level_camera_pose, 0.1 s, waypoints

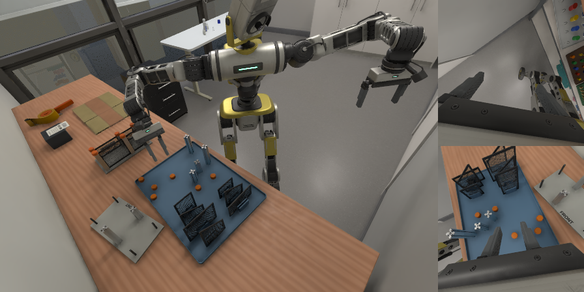R -309 572 556, 33 80 -50, -83 -1 -56, 40. L 501 482 634, 0 100 0, -100 0 -3, 110. Base. Camera 1551, -9 70 71, 99 13 0
R423643389533580450417499444040 L625620409500600500400500497110 B500500500

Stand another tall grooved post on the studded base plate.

R430643403545579459433500426040 B499500500
